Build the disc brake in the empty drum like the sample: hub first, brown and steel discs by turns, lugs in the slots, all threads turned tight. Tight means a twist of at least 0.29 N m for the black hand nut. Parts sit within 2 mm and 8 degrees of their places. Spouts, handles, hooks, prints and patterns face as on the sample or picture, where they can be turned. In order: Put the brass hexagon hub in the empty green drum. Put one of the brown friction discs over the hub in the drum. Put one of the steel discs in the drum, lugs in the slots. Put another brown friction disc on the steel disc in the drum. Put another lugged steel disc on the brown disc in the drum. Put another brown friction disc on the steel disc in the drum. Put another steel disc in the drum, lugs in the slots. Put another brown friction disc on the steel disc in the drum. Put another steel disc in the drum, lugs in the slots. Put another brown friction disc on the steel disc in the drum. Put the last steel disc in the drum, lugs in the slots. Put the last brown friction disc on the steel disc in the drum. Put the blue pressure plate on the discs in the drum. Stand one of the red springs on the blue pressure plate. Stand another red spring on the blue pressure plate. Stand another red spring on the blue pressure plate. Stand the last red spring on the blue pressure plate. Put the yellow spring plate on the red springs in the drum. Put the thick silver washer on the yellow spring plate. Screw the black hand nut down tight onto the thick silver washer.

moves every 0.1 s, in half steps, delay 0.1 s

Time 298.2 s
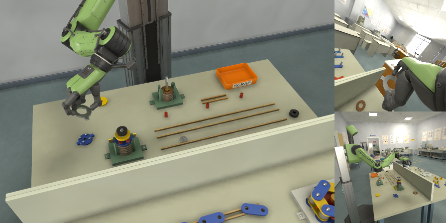C546 R438657400480594473431467435031t516516608i516578608m506544564r490543557e420649482

R500454502e500454500
R500452502e498454500
R500450502e500454500
R500454500e500454500
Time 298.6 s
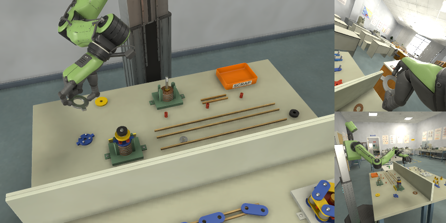C546 R438648400480594473431467435031t516516608i516578608m506544564r490543557e420640482

R500462500e498456502
R500470500e498462504
R500478502e498474502
R502486500
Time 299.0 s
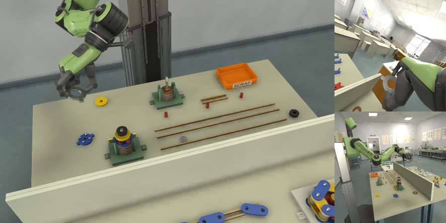C546 R438640400480594473431467435031t516516608i516578608m506544564r490543557e420631483

hold
hold
hold
hold
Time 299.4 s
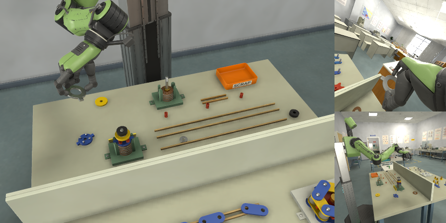C546 R438640400481594473431467435031t516516608i516578608m506544564r490543557e420630483

hold
R500498502 B500500509
B500500525
R502498500 B500500543
R506498499 B500500552
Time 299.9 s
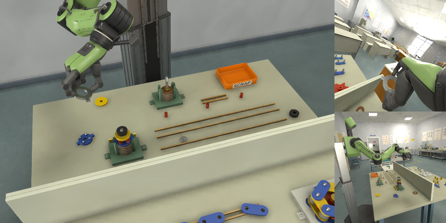C546 R445640398482594472434467432031t516516608i516578608m506544564r490543557e422629481

B500500548
B500500534
hold
R492498501
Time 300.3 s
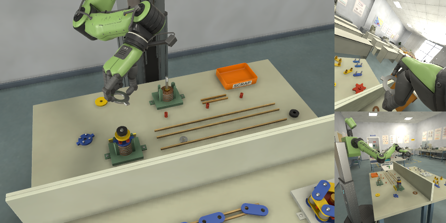C546 R468640394485594470443467425031t516516608i516578608m506544564r490543557e436630474

R494498501
hold
hold
hold
